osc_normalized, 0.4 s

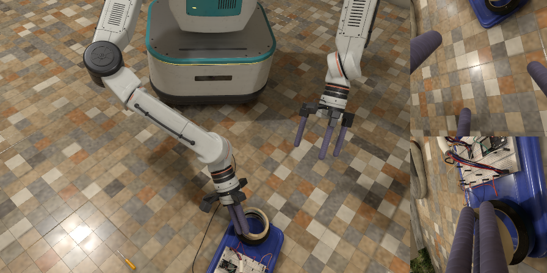R 796 41 84, 67 33 -67, 5 -91 -41, 10. L 634 263 226, 58 -23 -78, -68 -67 -31, 116. Camera 1142 -127 915, -64 8 -77, 7 100 4

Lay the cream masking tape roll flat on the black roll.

[0.005, -0.003, -0.122, 0.003, -0.009, 0.000, 0.58, 0.000, 0.000, 0.000, 0.000, 0.000, 0.000, -0.99]
